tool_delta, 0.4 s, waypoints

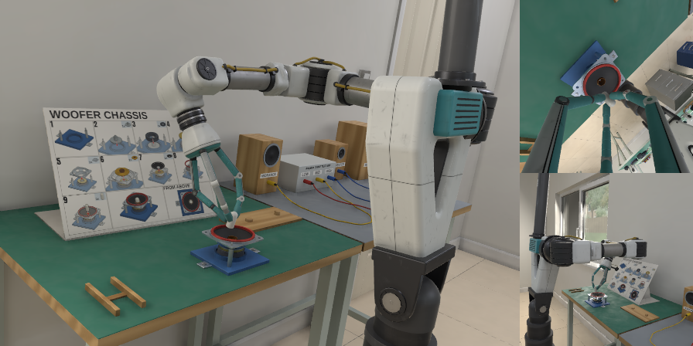R -25 334 974, 47 85 -24, 76 -53 -38, 12, tips 0 -8 199, 12 7 199, -12 7 199. Base. Camera 435, 3 23 97, 99 -12 0

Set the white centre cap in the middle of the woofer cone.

R515493510486500500488t500502500i487498496m513497496 B500500500
